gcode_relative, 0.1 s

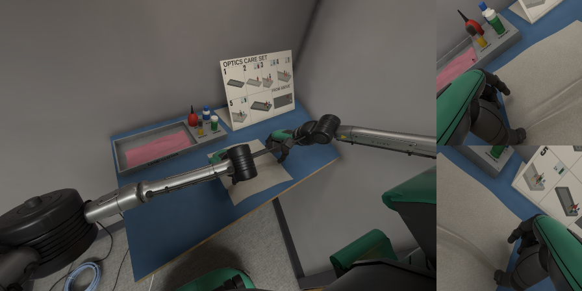R 414 -403 37, -2 0 -100, 100 8 -2, 33, tips 15 14 124, 15 80 126, 6 44 74, -10 41 65, -21 40 59. L 398 -204 38, -2 -13 -99, -100 -3 2, 41, tips 15 -8 124, 15 -85 126, 7 -44 74, -10 -40 66, -22 -39 59. Base. Head -23 40. Camera 126 -33 493, 63 -29 -71, -38 -92 4

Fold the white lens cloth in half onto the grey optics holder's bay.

T1 G91 G1 X3.4 Y0.2 Z-2.1 A0.0 B0.0 C0.0 S31.8
T2 G91 G1 X2.7 Y-0.1 Z-3.1 A0.0 B0.0 C0.0 S39.7
